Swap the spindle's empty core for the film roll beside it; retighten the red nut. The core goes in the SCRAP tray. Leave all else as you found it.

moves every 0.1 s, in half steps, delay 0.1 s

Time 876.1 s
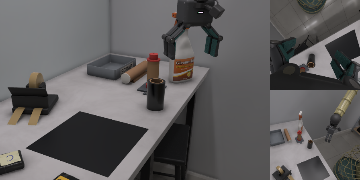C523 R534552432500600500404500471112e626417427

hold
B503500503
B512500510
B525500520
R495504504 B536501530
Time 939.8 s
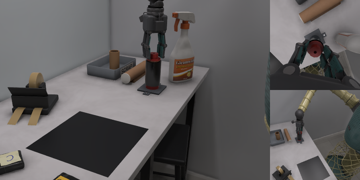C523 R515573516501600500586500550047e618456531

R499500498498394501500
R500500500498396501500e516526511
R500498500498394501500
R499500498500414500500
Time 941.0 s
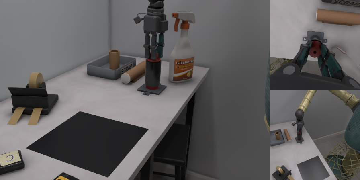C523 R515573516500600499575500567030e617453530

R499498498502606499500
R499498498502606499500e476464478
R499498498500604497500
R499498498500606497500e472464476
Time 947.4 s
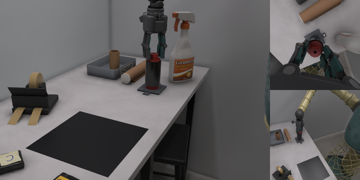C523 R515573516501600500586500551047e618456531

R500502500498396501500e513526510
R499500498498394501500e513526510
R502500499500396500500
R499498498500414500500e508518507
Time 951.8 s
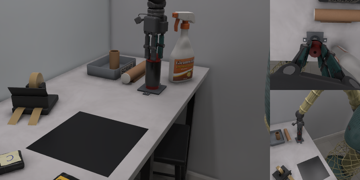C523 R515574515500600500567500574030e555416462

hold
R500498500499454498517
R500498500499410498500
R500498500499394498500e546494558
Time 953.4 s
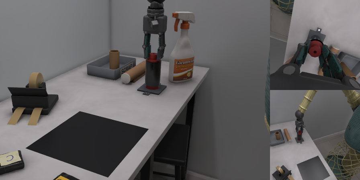C523 R515574515501600500414501551031e575416487

R500498500501602502500e461490452
R500498500502604499500
R500498500502596499500
R500498500502566499500
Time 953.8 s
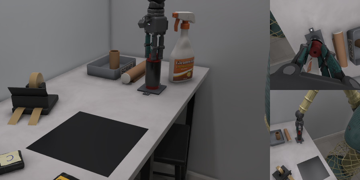C523 R515574515500600500469500595030e567415477

hold
hold
hold
hold
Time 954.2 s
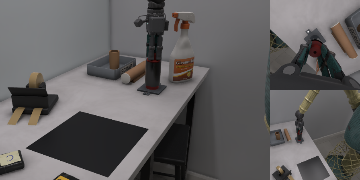C523 R515574515500600500485500599030e565415475

hold
hold
R501498502
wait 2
R501498502500510500526
hold
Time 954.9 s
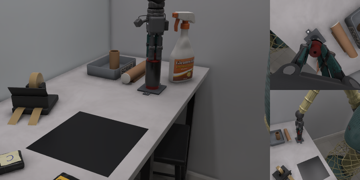C523 R515574515500600500486500599032e565415475

hold
hold
hold
hold
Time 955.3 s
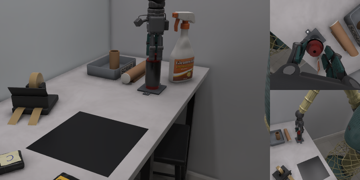C523 R515574515500600500490500599057e565415474

R500484500e510492500
R499460498
R504436495500500500540
R512424489500500500540
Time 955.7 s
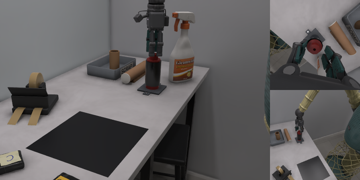C523 R515566515500600500490500599057e568409472

R526424478500500500540
R544432465500500500540e554440462
R549446458499500498540
R541462464499500498540
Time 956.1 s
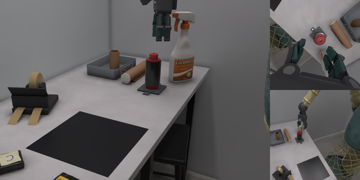C523 R523551508500600501490499599092e579397463

R523478478499500498520
R508492491
hold
hold
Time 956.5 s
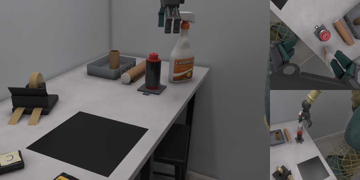C523 R526548506500600500490500599112e582394460

hold
hold
hold
hold
hold
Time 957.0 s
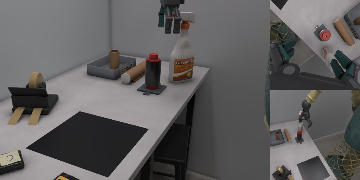C523 R526549506501600500490500599112e581394461

hold
R499502498
hold
R500500500
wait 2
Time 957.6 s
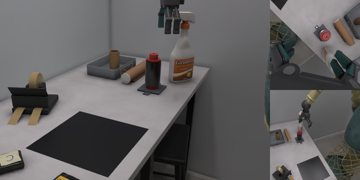C523 R526549506501600500490500599112e581394461

hold
hold
hold
hold
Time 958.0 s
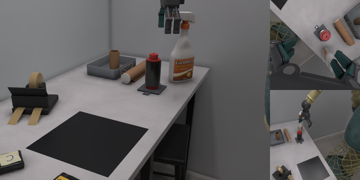C523 R526549506501600500490500599112e581394461

hold
hold
hold
hold
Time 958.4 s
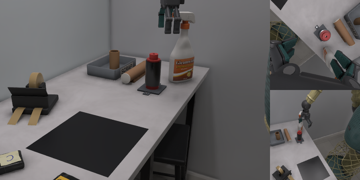C523 R526549506501600500490500599112e581394461

done
